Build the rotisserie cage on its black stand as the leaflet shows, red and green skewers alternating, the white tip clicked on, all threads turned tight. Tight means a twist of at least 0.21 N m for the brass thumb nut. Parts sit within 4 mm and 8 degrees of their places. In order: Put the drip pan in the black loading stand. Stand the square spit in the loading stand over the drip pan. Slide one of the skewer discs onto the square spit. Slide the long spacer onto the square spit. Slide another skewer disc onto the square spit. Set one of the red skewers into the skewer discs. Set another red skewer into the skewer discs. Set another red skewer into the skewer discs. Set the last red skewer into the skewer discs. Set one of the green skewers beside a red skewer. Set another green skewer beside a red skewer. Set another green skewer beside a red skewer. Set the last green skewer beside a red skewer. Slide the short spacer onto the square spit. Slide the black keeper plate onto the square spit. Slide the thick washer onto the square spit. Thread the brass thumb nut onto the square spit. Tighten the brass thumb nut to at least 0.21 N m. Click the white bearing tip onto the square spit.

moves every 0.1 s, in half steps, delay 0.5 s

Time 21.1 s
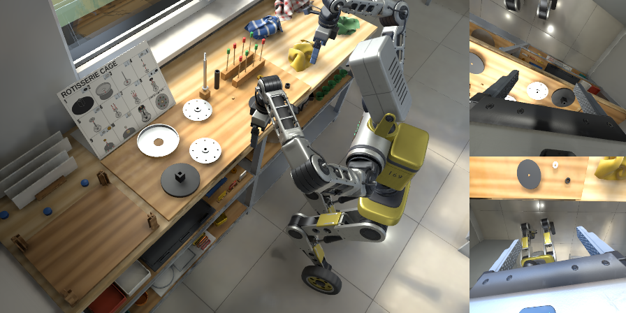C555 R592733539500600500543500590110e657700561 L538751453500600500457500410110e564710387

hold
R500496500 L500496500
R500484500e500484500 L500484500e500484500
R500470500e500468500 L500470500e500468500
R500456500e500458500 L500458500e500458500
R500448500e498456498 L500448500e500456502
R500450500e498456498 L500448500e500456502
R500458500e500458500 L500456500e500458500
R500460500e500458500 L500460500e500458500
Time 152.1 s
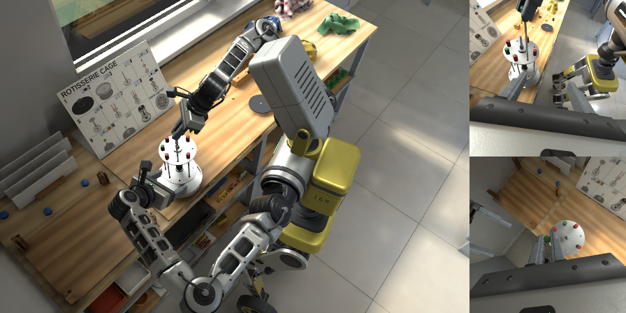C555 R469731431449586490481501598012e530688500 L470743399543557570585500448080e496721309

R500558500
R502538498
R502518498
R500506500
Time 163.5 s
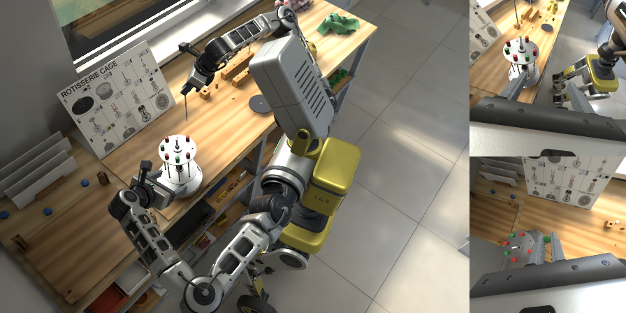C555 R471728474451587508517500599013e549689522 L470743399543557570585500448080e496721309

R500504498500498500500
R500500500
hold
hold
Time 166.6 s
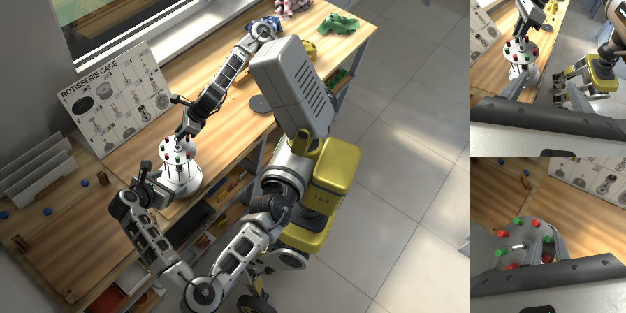C555 R466763456449586500498499600024e532701515 L470743399543557570585500448080e496721309

R545494599500524500500e573500557
R542504606500526500500e576508554
R542506606500526500500e578516552
R542508606500526498500e577520546
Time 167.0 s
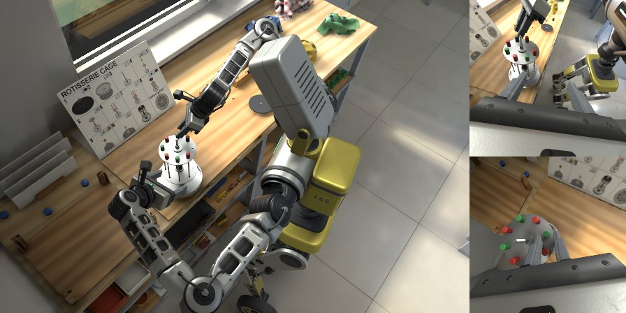C555 R471756459449586502502499600031e539697520 L470743398543557570585500448080e496721308

R542506606500526498500e578524541
R542506608500528500500e579530535
R542508608500528500500e579532529
R542506606502526500500e576534523
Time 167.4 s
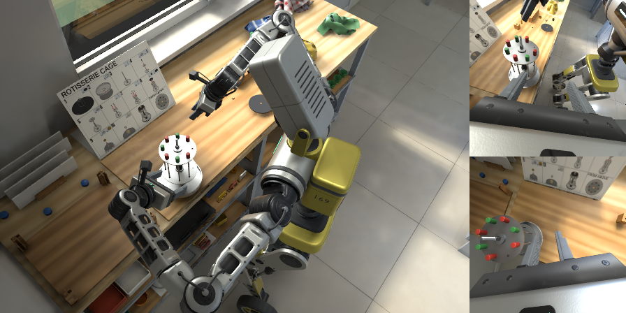C555 R480754477450586509517500599031e551698529 L470743399543557570585500448080e496721309

R542506606502526498500e573534518
R542506608500528498500e570534512
R542506608500528500500
R542506606502526500500
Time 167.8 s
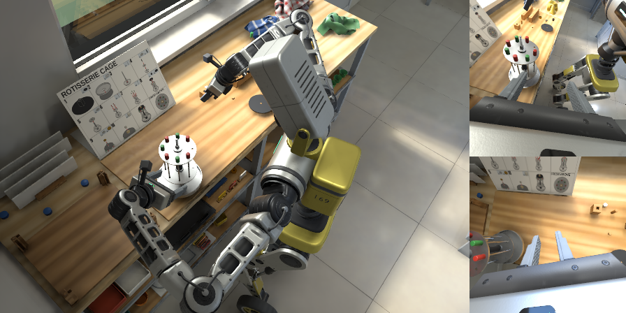C555 R489756501453586518536500593031e569703538 L470743399543557570585500448080e496721308

R542506606502526500500
R544506605500528500500
R544506605500528500500
R544506605500526500500
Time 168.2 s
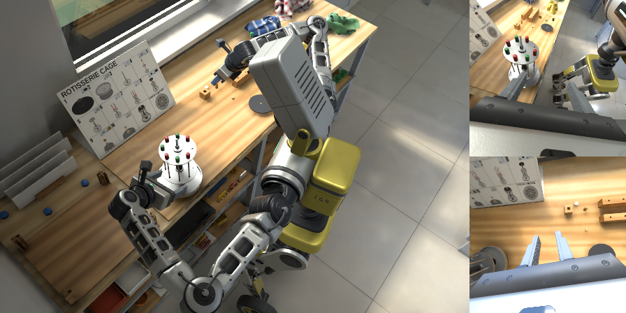C555 R499757527458586528557501582031e589713543 L470743399543557570585500448080e496721308

R544506605500526500500
R544506605502528500500
R542506606502528500500
R542506606500526500500
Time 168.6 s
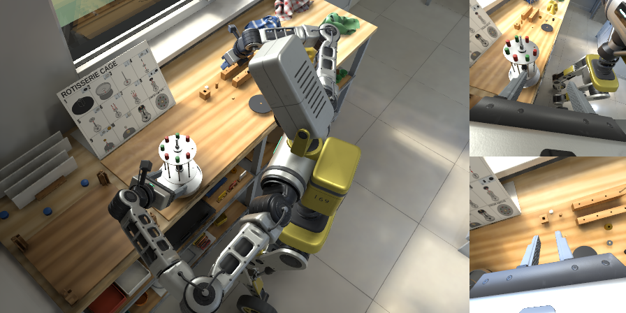C555 R508759547464586535570500571031e598719543 L470743399543557570585500448080e496721308

R544506605500526500500
R544504605502528500500e494492499
R543504603502528500500e484486503
R543504603500526500500e476486505
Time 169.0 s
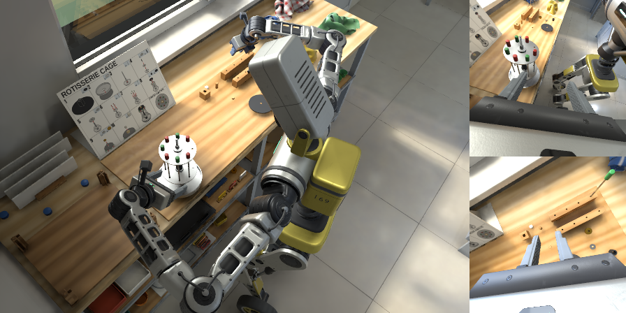C555 R519760573473587542584500554031e604724542 L470743399543557570585500448080e496721308

R541506602500524500500e470484504
R531512582502520500500
R517522545502512500500
R506522519
